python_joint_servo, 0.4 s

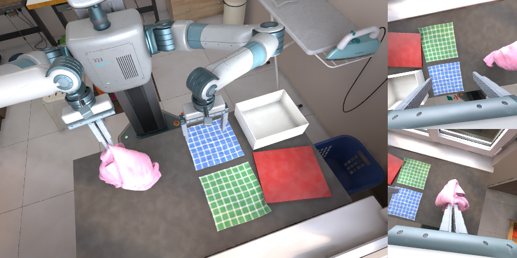R joints 120 25 -89 112 -73 91 -100, 525 -53 417, 24 1 -97, 13 -99 2, 5. L joints 108 51 -90 115 106 -98 65, 521 267 320, 0 0 -100, 0 -100 0, 128. Torso joints 639. Base. Camera 948 153 1048, -53 9 -85, 28 96 -7
right.servo_j([2.099, 0.438, -1.549, 1.952, -1.279, 1.590, -1.753])
right.gripper.move(0.005)
left.servo_j([1.890, 0.898, -1.573, 2.012, 1.856, -1.707, 1.134])
left.gripper.move(0.128)
torso.move(0.639)
base.move(0.000, 0.000, 0.000)

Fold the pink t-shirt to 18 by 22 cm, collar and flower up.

right.servo_j([2.195, 0.384, -1.521, 1.823, -1.252, 1.652, -1.727])
right.gripper.move(0.004)
